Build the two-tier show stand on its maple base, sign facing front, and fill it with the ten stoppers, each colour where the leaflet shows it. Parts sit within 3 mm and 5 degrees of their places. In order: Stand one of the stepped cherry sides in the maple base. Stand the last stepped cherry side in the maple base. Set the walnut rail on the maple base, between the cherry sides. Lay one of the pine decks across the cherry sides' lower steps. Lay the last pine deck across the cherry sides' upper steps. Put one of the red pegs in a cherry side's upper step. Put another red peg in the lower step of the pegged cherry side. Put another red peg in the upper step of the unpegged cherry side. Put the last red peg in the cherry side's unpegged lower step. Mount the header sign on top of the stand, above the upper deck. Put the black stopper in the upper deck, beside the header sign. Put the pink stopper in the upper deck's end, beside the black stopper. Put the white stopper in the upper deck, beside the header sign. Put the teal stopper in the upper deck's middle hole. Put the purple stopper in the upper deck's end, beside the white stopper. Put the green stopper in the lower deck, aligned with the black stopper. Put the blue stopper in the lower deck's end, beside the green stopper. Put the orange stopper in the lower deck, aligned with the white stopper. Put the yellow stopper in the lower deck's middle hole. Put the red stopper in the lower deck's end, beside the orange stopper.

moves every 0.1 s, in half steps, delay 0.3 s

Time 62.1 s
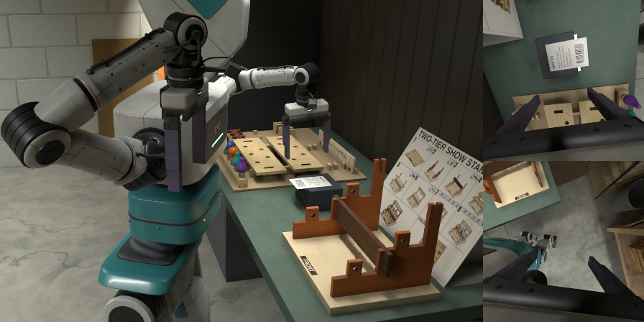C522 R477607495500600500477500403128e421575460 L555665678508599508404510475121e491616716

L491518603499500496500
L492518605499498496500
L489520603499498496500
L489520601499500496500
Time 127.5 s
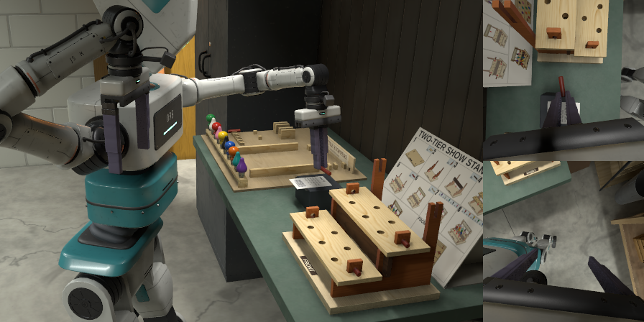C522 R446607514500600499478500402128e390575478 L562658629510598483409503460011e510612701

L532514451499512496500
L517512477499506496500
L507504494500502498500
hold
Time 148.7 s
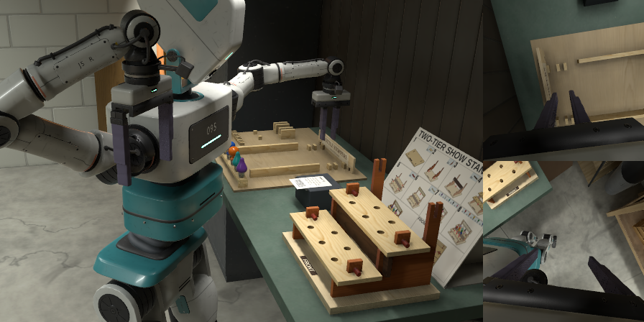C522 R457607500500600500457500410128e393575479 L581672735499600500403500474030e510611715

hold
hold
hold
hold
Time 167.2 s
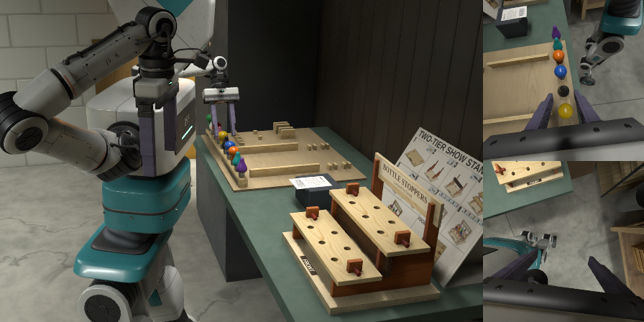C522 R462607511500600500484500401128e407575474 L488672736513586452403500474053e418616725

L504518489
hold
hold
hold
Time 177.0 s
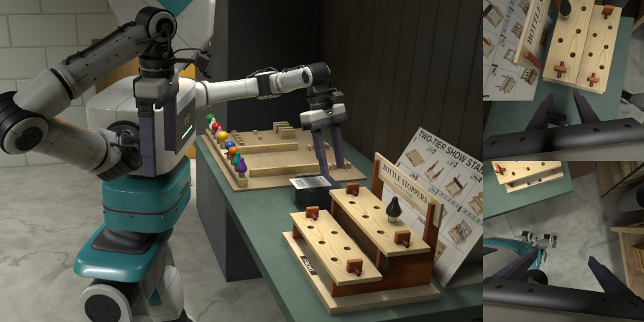C522 R462607512500600500484500401128e407575474 L565652614521596480419506442050e522611690

L445512597512508505500
L445510597514506505500
L446512595514506505500
L444512595514508507500
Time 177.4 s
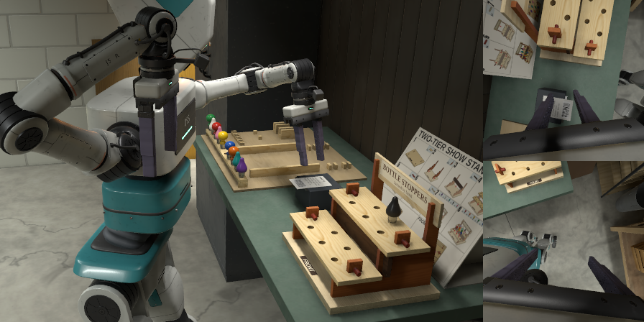C522 R462607511500600500484500401128e407575474 L553654635517598487415508448050e511612706

L444512595514508507500
L444510595514506505500
L444510595514506505500
L444510593514506505500
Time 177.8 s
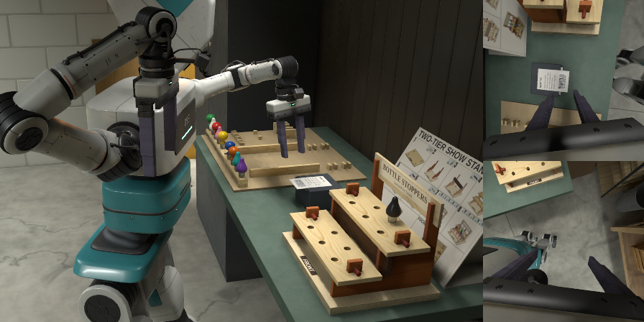C522 R462607512500600500484500401128e407575474 L541657656513599496412510453050e497613719

L444512593514506505500
L444510595516506507500
L444508595516504507500
L444510593516504507500
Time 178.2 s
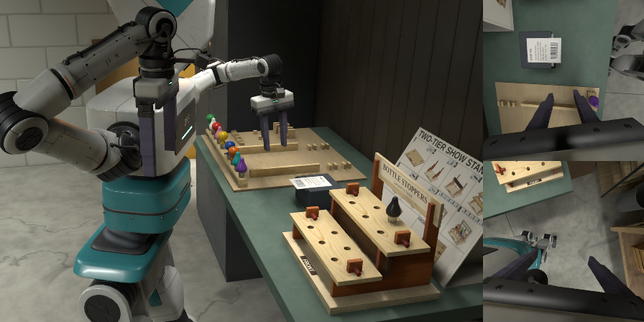C522 R462607512500600500484500401128e407575474 L528659677511599505410512459050e478613729

L442510594516506507500e407500506
L442510594516504507500
L444510593516504508500e412486492
L442510596517504512500e420460484
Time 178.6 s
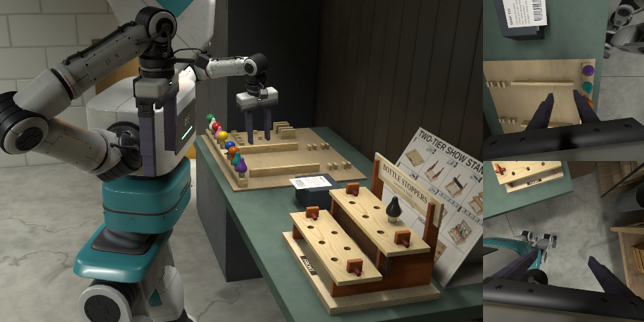C522 R462607512500600500484500401128e407575474 L516661698507599516408512464050e456612733

L442508596520504514500e427442478
L442506596522504515500e444454478
L445504597520504516500e454470480
L445508597520504514500
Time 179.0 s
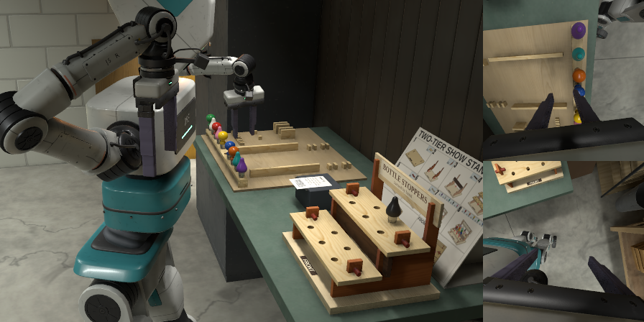C522 R462607512500600500484500401128e407575474 L503664719500596527406509468050e436608731

L446512595520504514500
L454516583517504510500
L466522564512502505500
L481518540507502503500
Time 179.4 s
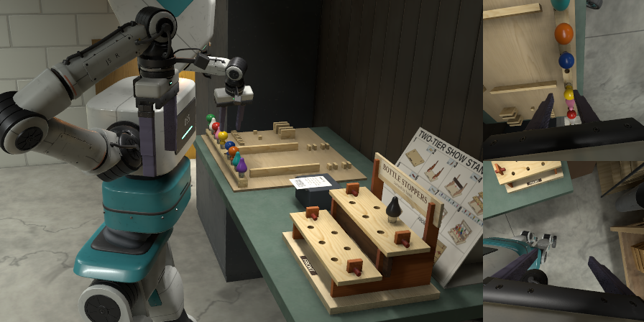C522 R462607512500600500484500401128e407575474 L490665741490590542404502472050e424600726

L493508516
hold
hold
hold
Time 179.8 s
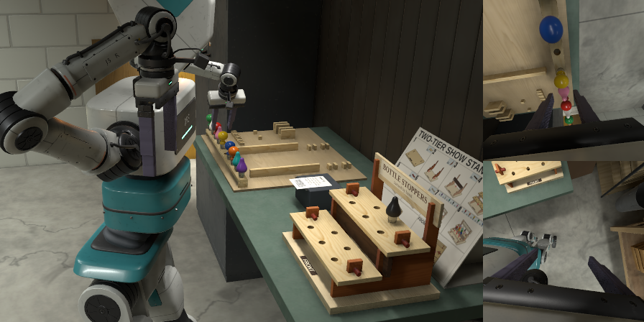C522 R462607512500600500484500401128e407575474 L484669753487587548403500474050e419596723

hold
L498516509e500508502
L496534517e505510503
L493542524e502504501
L493544524500500500500e505504503
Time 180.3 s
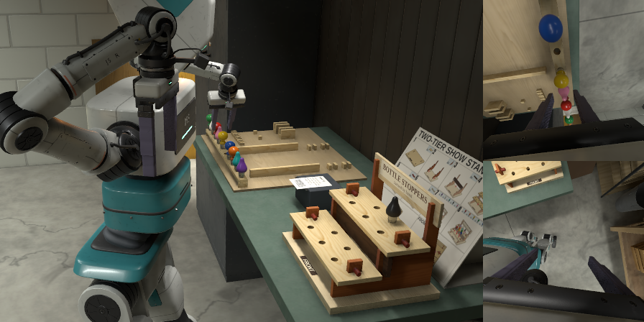C522 R462607511500600500484500401128e407575474 L483669753487586549403500474050e418596722

L495540522e507506504
L496532517e505506503
L496516509
L499504502
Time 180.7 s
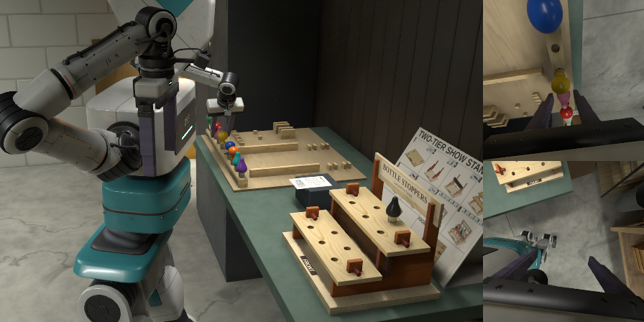C522 R462607511500600500484500401128e407575474 L482679758487587548403500474050e419598723

hold
hold
L500500500500500500460
L500500500500500500460
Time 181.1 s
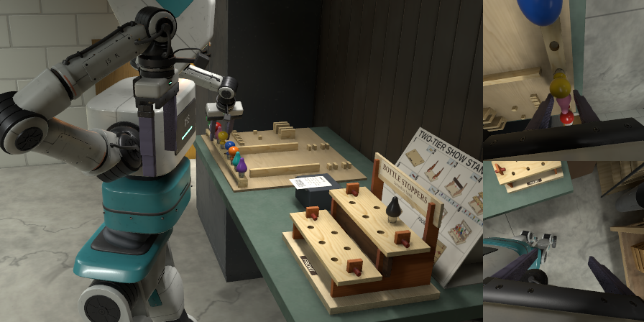C522 R462607512500600500484500401128e407575474 L481682760487587548403500474050e420598723

L500500500500500500460
hold
L500500500500500500460
L500500500500500500490
L500484500500500500490
L500456500500500500490
L505428497
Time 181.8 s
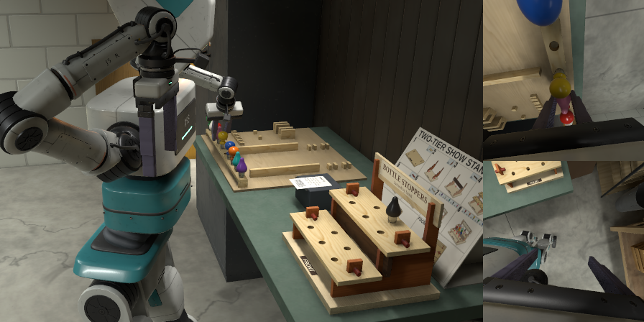C522 R462607511500600500484500401128e407575474 L481682760487586549403500474034e420598723

L515410492500504500500e495494495
L535418482500510500500
L565448464500518500500
L589474450500524500500
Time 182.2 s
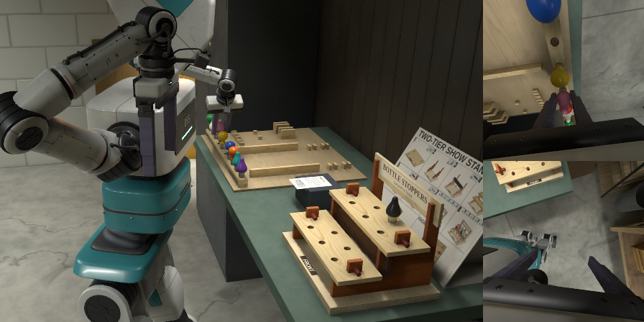C522 R462607512500600500484500401128e407575474 L482676760487587548403500474034e418596722

L596486444498528499500e562514528
L592490439497530497500e557520525
L587488434499530494500e560520521
L586488428499530494500e560520519
